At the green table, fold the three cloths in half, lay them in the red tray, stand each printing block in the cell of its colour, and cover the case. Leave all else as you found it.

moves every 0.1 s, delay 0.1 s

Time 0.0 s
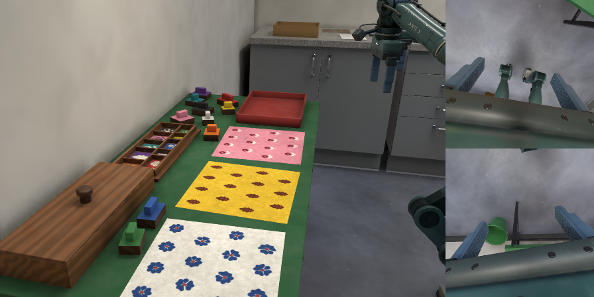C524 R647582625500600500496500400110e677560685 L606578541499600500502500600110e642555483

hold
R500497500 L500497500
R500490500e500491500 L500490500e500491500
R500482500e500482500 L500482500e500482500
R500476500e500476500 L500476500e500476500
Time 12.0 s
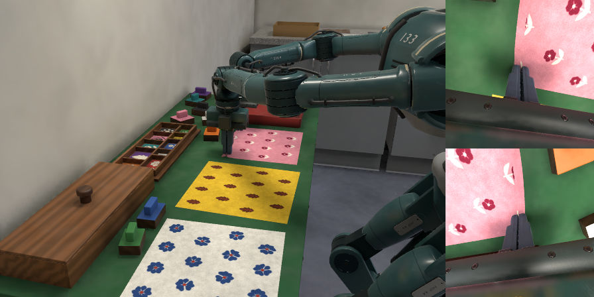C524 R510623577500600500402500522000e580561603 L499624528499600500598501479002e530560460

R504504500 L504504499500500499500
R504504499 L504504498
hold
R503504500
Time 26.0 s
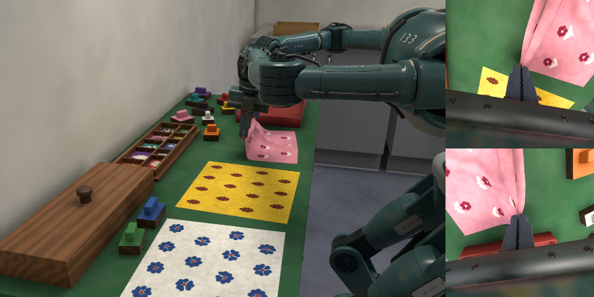C524 R522610571487599502402486514002e591556612 L510609524486599502598514487002e525551448

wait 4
R501500500501500502500 L503500500500500501500
R502501499501499503500 L506500499500500502500
R504502499500499503500 L509500498500501503500
R504502499500499504500 L511501498501501504500
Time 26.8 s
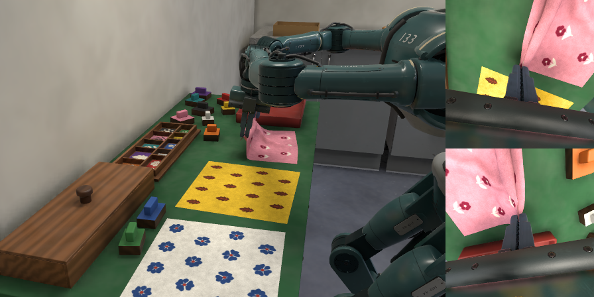C524 R522610571484599502402484513002e592556612 L511609524485599502598515487002e525551448

R504503499500499505500 L513501498501501505500
R505503498501499505500 L514501498501501505500
R506504498501498506500 L515502498501501506500
R506504498500498506500 L515503497501501506500
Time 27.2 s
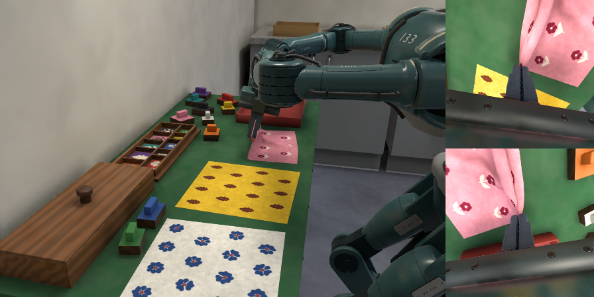C524 R524612570478598503403478511002e596557614 L516609523478598504597522486002e525551446

R506504498500498506500 L515503497501501505500
R505504498501499505500 L513502498501501505500
R505504498501499505500 L512503498500501505500
R506504499500499505500 L512504498500500505500
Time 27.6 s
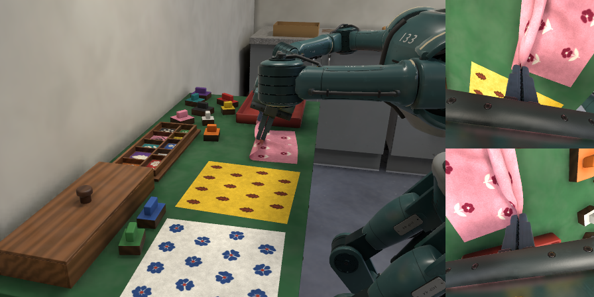C524 R527613569470595503405470508002e600558616 L522610522470595506594530485002e525551446

R506504500500500506500 L512505498501500506500e501498505
R506504499500500506500 L512507498501500506500
R507505499501500506500 L512509498501500506500
R507505499500500507500 L512510498501500506500
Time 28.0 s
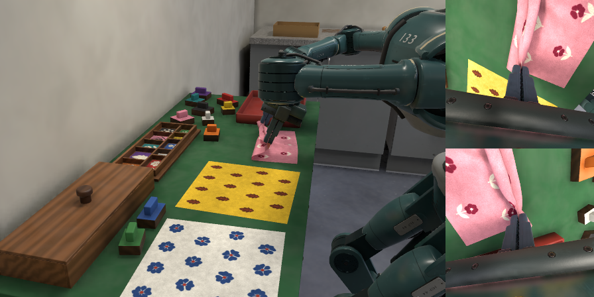C524 R529615569462593503408462508002e605559617 L527612521462592506591538485002e525550447

R506506500500500507500 L512510498501500506500
R506506500500500507500 L511510498501500506500
R505506499501500506500 L508510498501500506500
R505506499501500505500 L506509498501500505500
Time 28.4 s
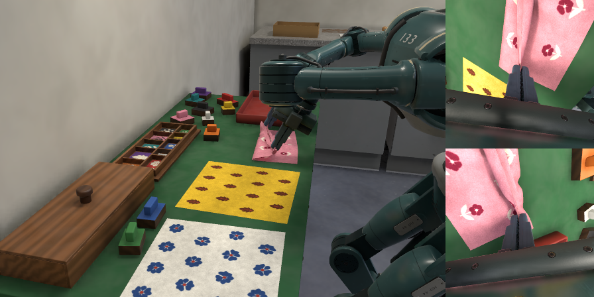C524 R532617569453588504412453508002e611560619 L532616521454589508587547486002e526552450

R503506499500500504500 L505508499501500504500
R503505500500500504500 L504507499500500504500
L502504500
hold
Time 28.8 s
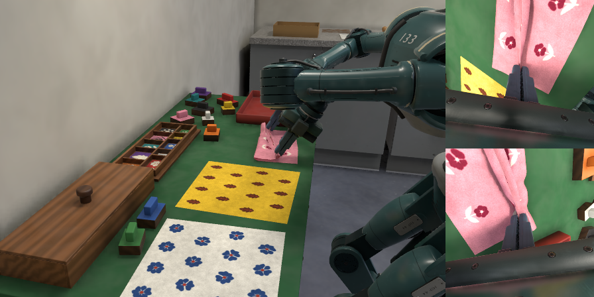C524 R533620569448585504415448507002e614561619 L534620520448585509584553486002e526555452

hold
hold
L500500500
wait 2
R502500500
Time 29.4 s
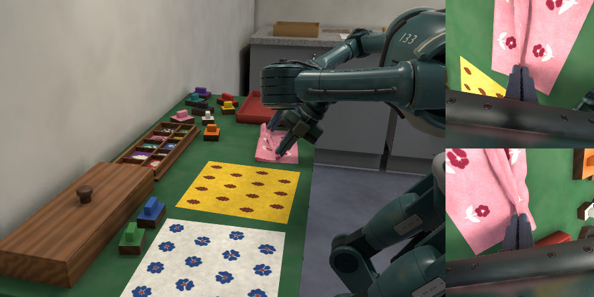C524 R533620569447585505415447507002e614561619 L535620520448585509584553486002e527555453

R505500500 L501501499
R507501500 L502501499
R508501499 L503501499
R508501499 L502501500
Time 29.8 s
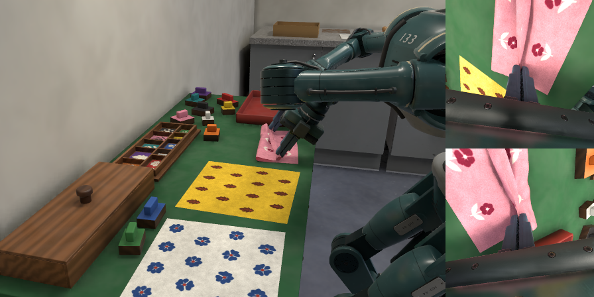C524 R535620569447585505416447507002e615561619 L535621520448585509584553486002e527555453

R507500500 L502501500
R504500501
hold
hold
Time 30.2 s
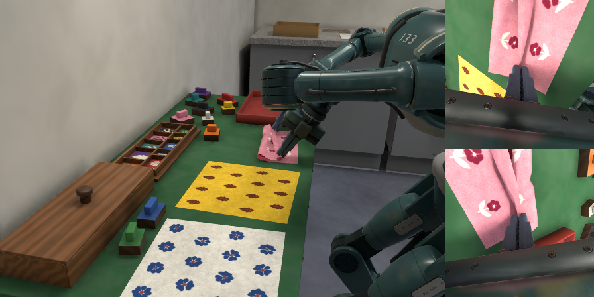C524 R538620569447585505416447507002e618560620 L536621520448585509584553486002e527555453

hold
hold
R500500499500500500515 L500500500500500500505
R500500499500500500505
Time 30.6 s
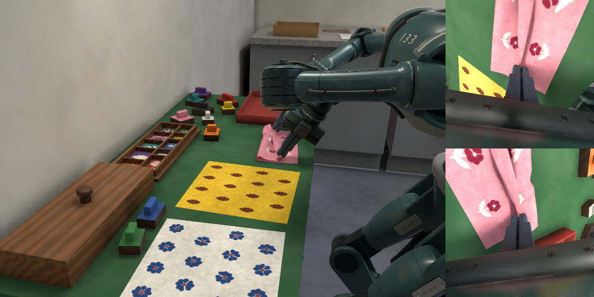C524 R538620569447585505415447507002e618560620 L536621520448585509584553486002e527555453

R500500500500500500506 L500500500500500500508
R501500500 L501499500
R502499500500500500513 L502499500500500500508
R503498500 L503498500
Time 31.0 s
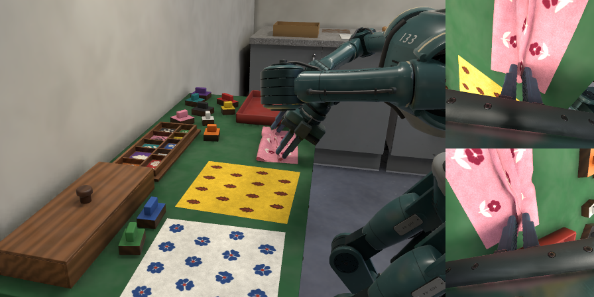C524 R538620568447585505415447507015e617560620 L536621520448585509584553486015e527555453

R504497500500500500507 L503497499500500500506
R507496500500500499500 L505495499500500499500
R510494499500500498506 L508494498500500498507
R512492499500500498500 L509492498500500498500
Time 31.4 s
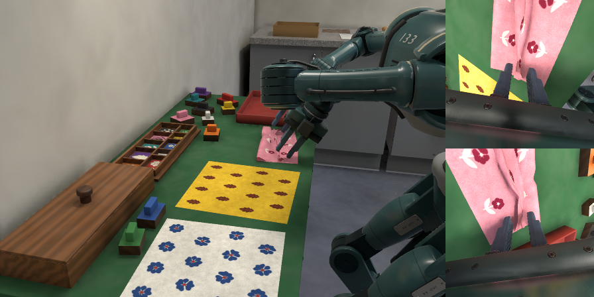C524 R540619568448585504415448507030e619560620 L538619520448585509584552486029e527555454

R512490499500500498508 L509490498499500498508
R508487500499500494500 L506486499498500494500
R504484500499500489507 L504483499498500489507
R501480500499500486500 L500479499498500486500
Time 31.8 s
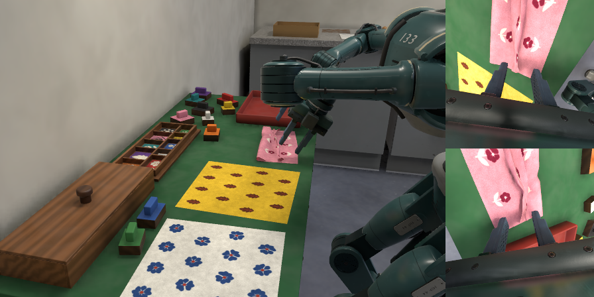C524 R545614568454589504412454507044e621557621 L541614519454589507587546485044e527553453

R501477500499500486504e480489498 L499477499498500486503e498489488
R500478500499500488500 L498478500498500488500
R499481500500500491500 L496481500498500491500
R499489500500500494500 L497489500499500495500
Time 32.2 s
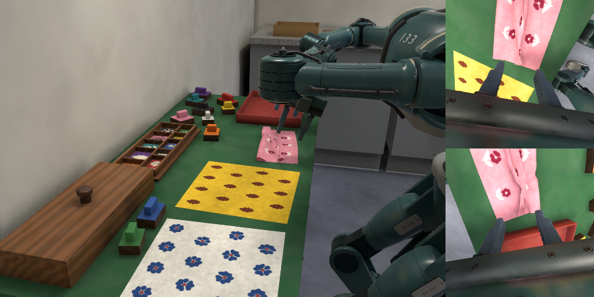C524 R545605568471596502405471508051e614553620 L541605519472596505594529484050e525549448

R499495500 L499495500
hold
L500500500500500500500
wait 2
R495501501500500498503 L494501502500500498500
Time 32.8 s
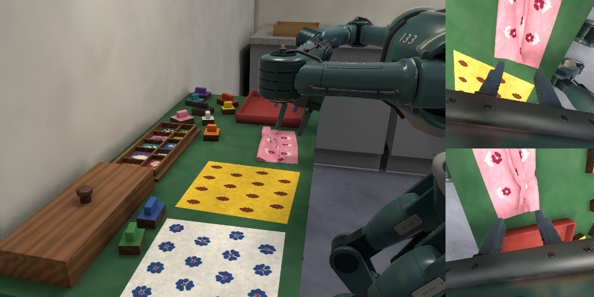C524 R545603568474597502404474508051e612553620 L540603519474597504595526484050e525548447

R490502502500501497497 L487502504499500497503
R485504502499501495500 L482504505499499495500
R483506502499502494495 L480505505499499494494
R482508502499502493505 L479508505499499493500
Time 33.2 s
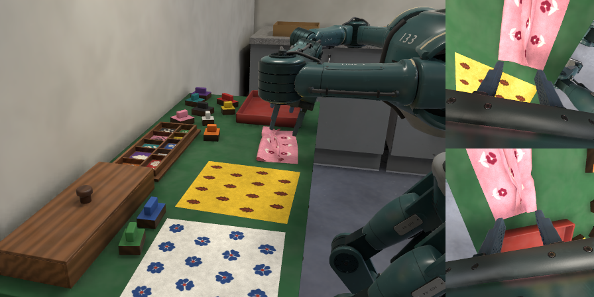C524 R541604568478598502403478509051e608553619 L536604520479598503596522484053e525549447

R483510502499502493507 L479510505499500493493
R485512503500501493500 L482512505499500493500
R487512502500501494500 L485512504499500494500
R489513501499501494500 L488512503499499494500
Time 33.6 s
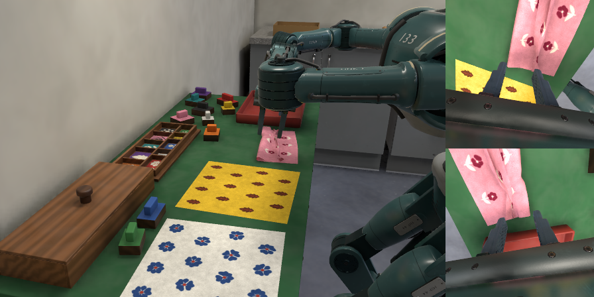C524 R535607569488599501401488512044e599555615 L528607521487599502598513485043e525553446

R490514501499502494497 L489513503500499494500
R491518502500501495507 L491518502500500495500
R492521502500500496500 L491521501499500496503
R495522501 L495522501
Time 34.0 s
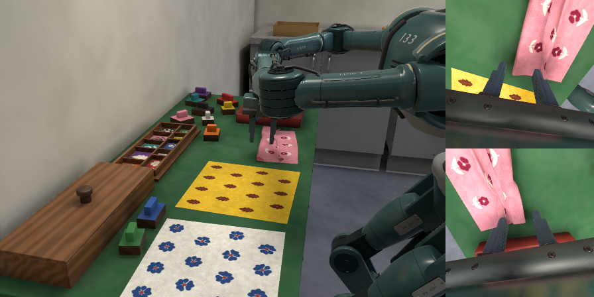C524 R530614570498600500401498514041e593557612 L522614523498600501599503485043e525557447

R498521500500500499500 L498520501500500499495e502508502
R499517499 L500517500e501505500
R500514500 L500513500
R500508500
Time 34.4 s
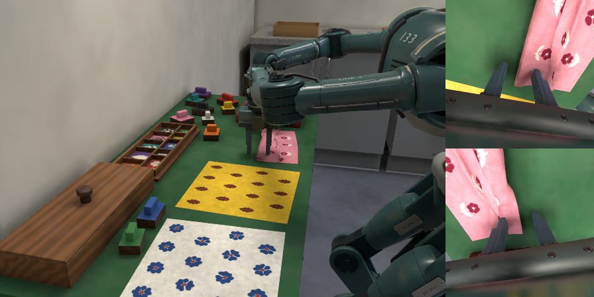C524 R528622570500600500401500513041e591561610 L521622523500600500599500485041e526561449

L500502500
hold
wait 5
R501503500500500500495 L500502500500500500495
hold
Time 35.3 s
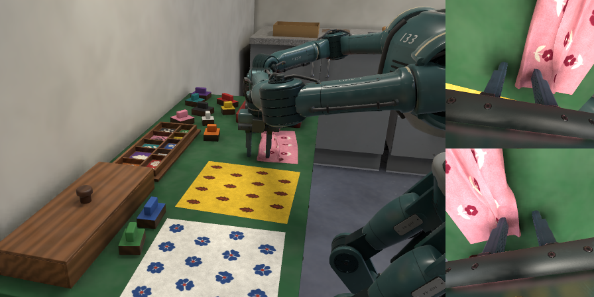C524 R528624570500600500401500513041e590561610 L521624523500600500599500485041e526561449

hold
R499503501
R499503501499501501496 L499502500500499500496
hold
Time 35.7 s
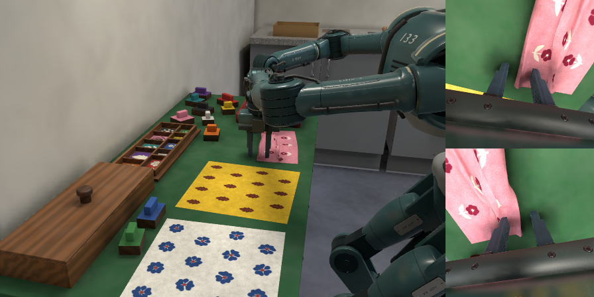C524 R529624570501600500401501513036e591561610 L521624523500600500599500485036e526561449

R499503501500500501495 L499502500500500501495
hold
R499503501500500500495 L499502500500500500495
hold
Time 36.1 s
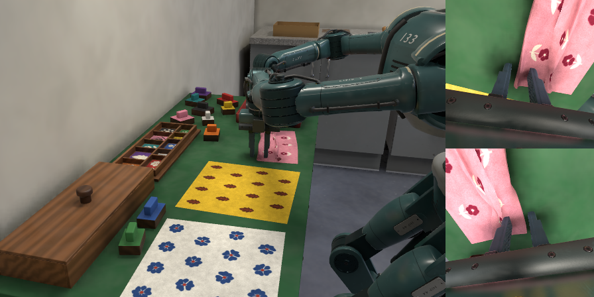C524 R529624570500600500401500514028e591561611 L521624523500600500599500485028e526561448

R499503500500500501495 L499502500500499500495
hold
R499503501500500501495 L499502500500500501495
R499503501500500500500
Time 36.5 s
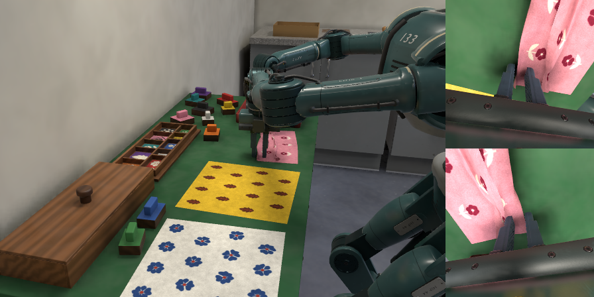C524 R529624570500600500401500514019e591561611 L521624523500600500599500486018e526561448

R500503501500500500495 L499502500500500500496
hold
hold
hold
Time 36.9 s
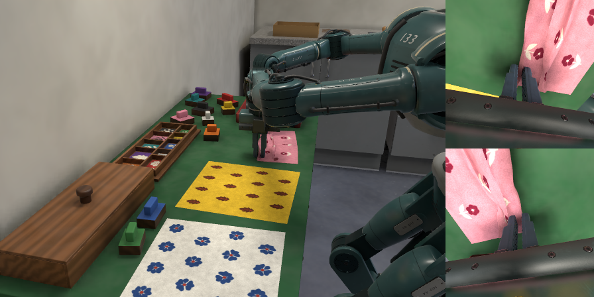C524 R529624570500600500401500513009e591561611 L521624523500600500599500485009e526561448

R500503500500500500497 L499502500500500500497
hold
R500503500500500500505 L500502500500500500504
hold
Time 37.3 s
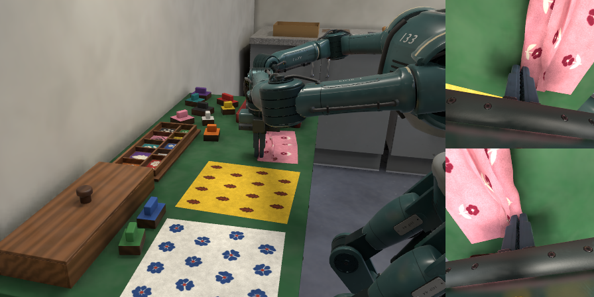C524 R529624570500600500401500513002e591561611 L521624523500600500599500485004e526561448

R500503500500500500495 L500502500500500500495
hold
hold
hold
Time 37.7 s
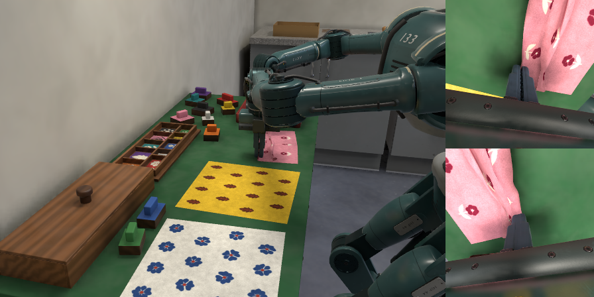C524 R528624570500600500401500513000e591561611 L521624523500600500599500485002e526561448

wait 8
R501503500500500500514
R501503500500500500507
hold
hold
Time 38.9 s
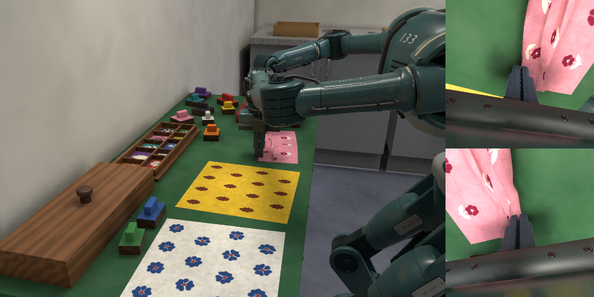C524 R528624570499600500401499513005e591561611 L521624523500600500599500485002e526561448

hold
hold
R501503500500500500507
hold
hold
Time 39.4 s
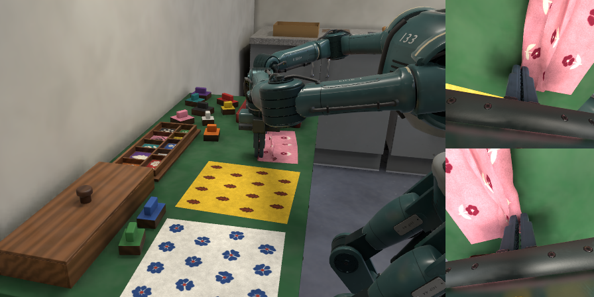C524 R528623570499600500401499513010e591561611 L521624523500600500599500485002e526561448

hold
R502503500500500499508
hold
R502503500500500499507
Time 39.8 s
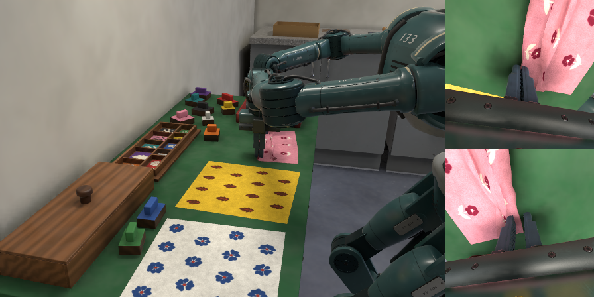C524 R528623570499600500401499513019e591561611 L521624523500600500599500485002e526561448

hold
R502502500500500499508
hold
R501502501500500500507
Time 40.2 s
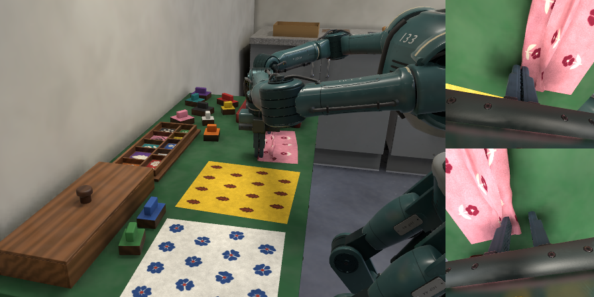C524 R529623570500600500401500513033e591561611 L521624523500600500599500485002e526561448

R501501501
R501499500
R501495500
R500491500
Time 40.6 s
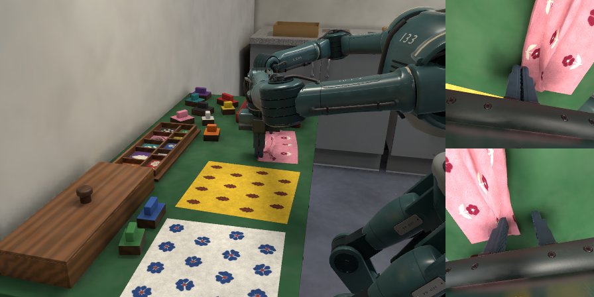C524 R529623570500600500401500513040e591561611 L521624523500600500599500485002e526561448

R500489500
R500491500500500500505
R500495500
R499499500500500500497
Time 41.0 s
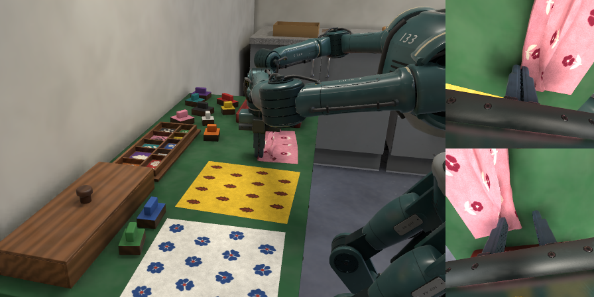C524 R529620570500600500401500513045e591560611 L521624523500600500599500485002e526561448

R499500500
hold
hold
hold
R500501501499500497500
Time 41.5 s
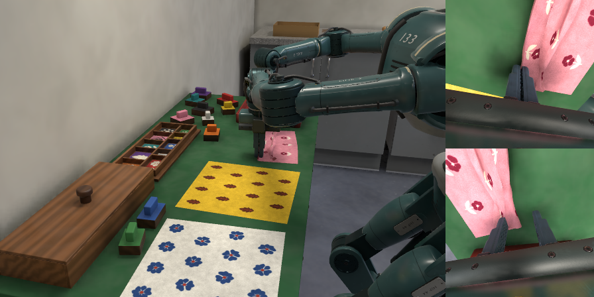C524 R529619570500600500401500513042e591560611 L521624523500600500599500485002e526561448

R501501501499499495495
R501502502499499493500
R501502502499498492495
R501503501499498491500
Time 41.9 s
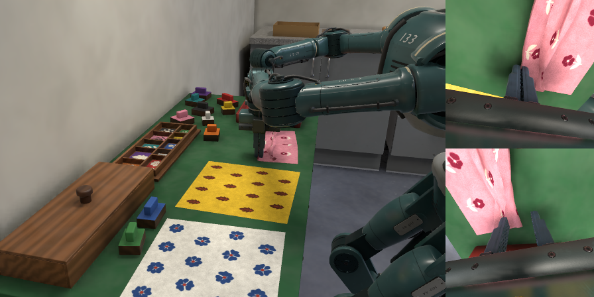C524 R529620570508600499401508512034e590560610 L521624523500600500599500485002e526561448

R502504500499498492500
R502505500500499494500
R501507500500500495500
R501508501
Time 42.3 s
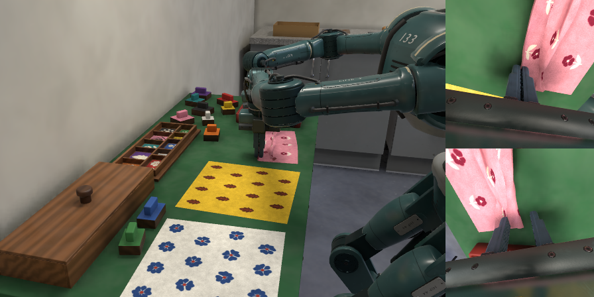C524 R530621570518598498402518510035e586561608 L521624523500600500599500485002e526561448

R501507500500500498503
R500504500
R499505501500500499497
hold
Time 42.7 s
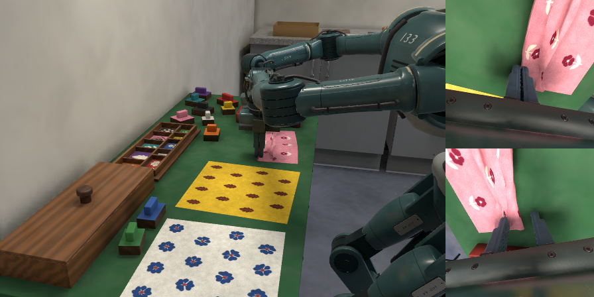C524 R530622570520598498403520510037e585561607 L521624523500600500599500485002e526561448

hold
hold
hold
R501505500500500500496
hold
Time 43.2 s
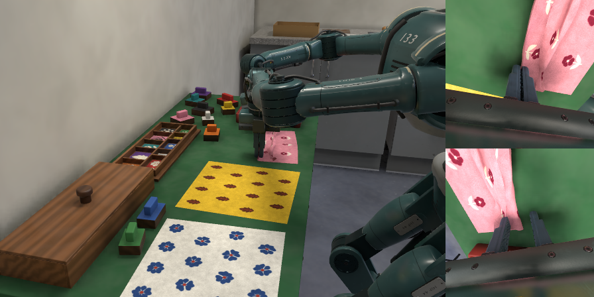C524 R530623571520598498403520510030e585561607 L521624523500600500599500485002e526561448

R503504500500500499496
hold
R504504500499500498496
hold
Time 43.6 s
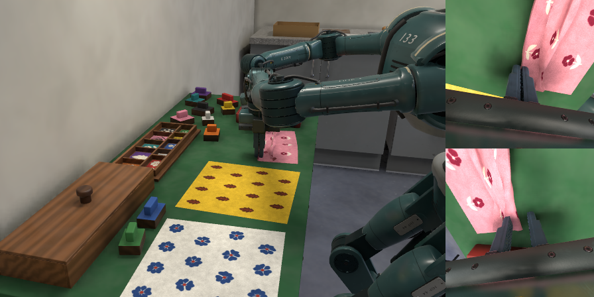C524 R530623571519598498402519510023e585561607 L521624523500600500599500485002e526561448

R504504500500500498496
hold
R504504500500500499495
R505504500
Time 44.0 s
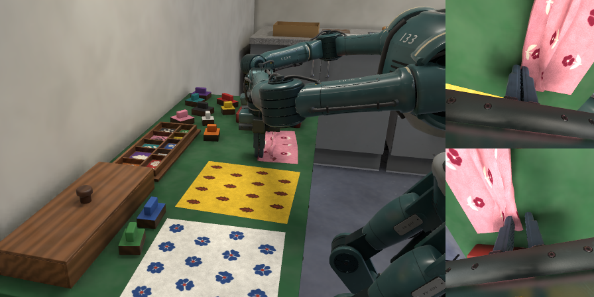C524 R530623571520598498403520510015e585561607 L521624523500600500599500485002e526561448

R504504500
R503504500500500498496
R503504500
R503504500
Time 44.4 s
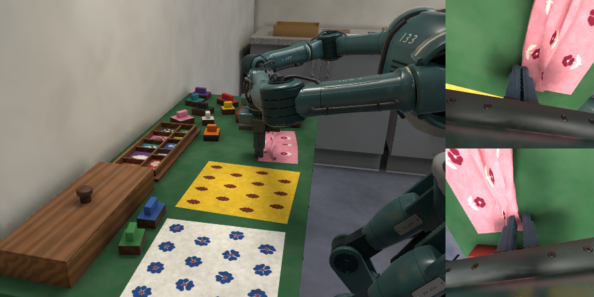C524 R530623571520598498402520510011e585562607 L521624523500600500599500485002e526561448

R504504500
R504504500500500499496
R504505500
R503504500500500499497
hold
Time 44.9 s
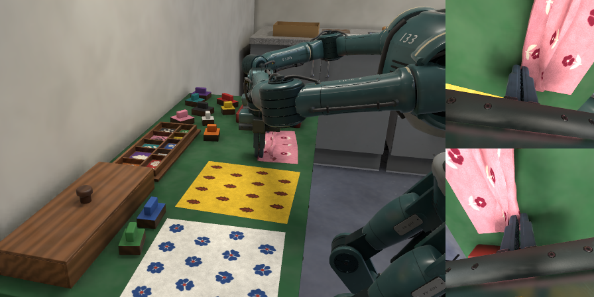C524 R531623570519598498402520510005e586562607 L521624523500600500599500485002e526561448

R503504500
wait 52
L500498500
L500493500
L499487501
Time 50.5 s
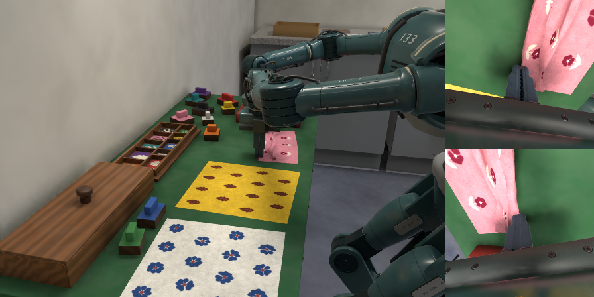C524 R531623570519598498402520510000e586562607 L521623523500600500599500485002e526561448

L499483501
L499481502
L499481502
L499482502
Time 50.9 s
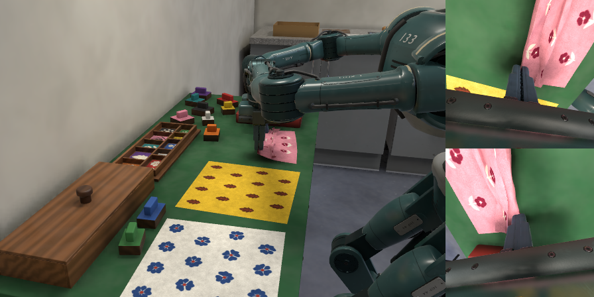C524 R531623570520598498402520510000e586562607 L521617523500600500599500485002e526558448

L499483502
L500483503
L500482504
L500482504
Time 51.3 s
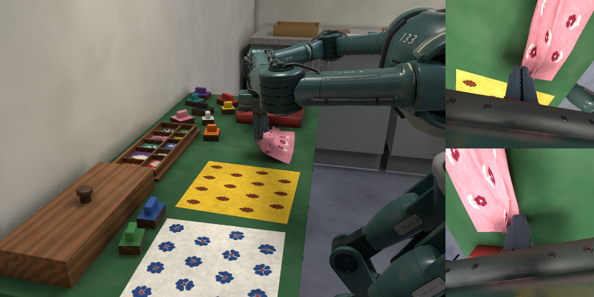C524 R531623570520598498402520510000e586562607 L521610524500600500599500485002e526555449

L500482504
L500485503
L500489503
L500494501
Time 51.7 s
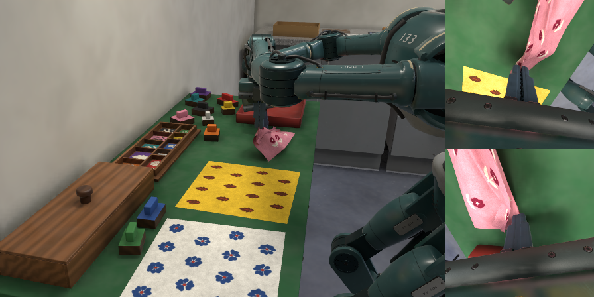C524 R531623570520598498402520510000e586562607 L521602526500600500599500485002e526551451

hold
hold
L499500500
hold
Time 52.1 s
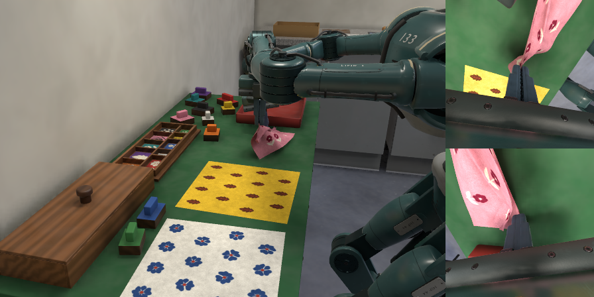C524 R531623570520598498402520510000e586562607 L521601526500600500599500485002e526551451

hold
hold
hold
hold
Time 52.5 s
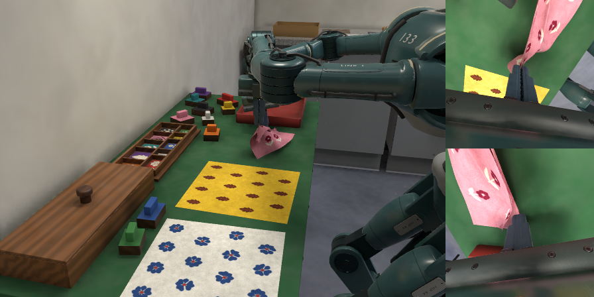C524 R531623570520598498402520510000e586562607 L521601526500600500599500485002e526551451

hold
hold
hold
hold
hold
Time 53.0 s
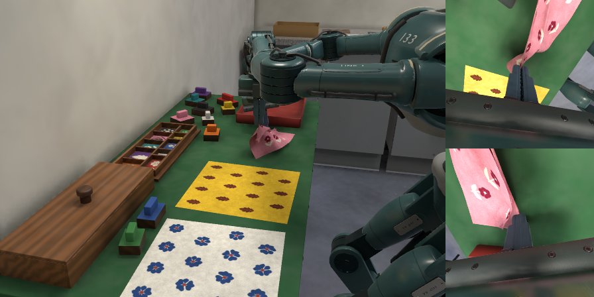C524 R531623570520598498402520510000e586562607 L521601526500600500599500485002e526551451

hold
hold
hold
hold
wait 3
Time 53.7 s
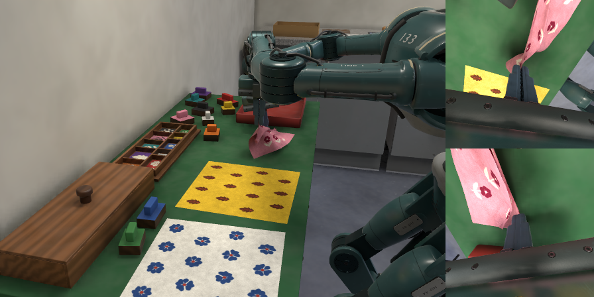C524 R531623570520598498402520510000e586562607 L521601526500600500599500485002e526551451

hold
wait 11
R503499500
R503495500500500500500
R501489500500500502500
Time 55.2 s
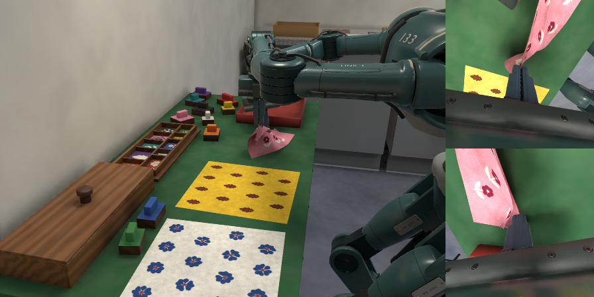C524 R532623570520598498403520510000e586562607 L521601526500600500599500485002e526551451

R500486500500500503510
R501486500500500505500
R503488500501499507522
R506489499501498509500
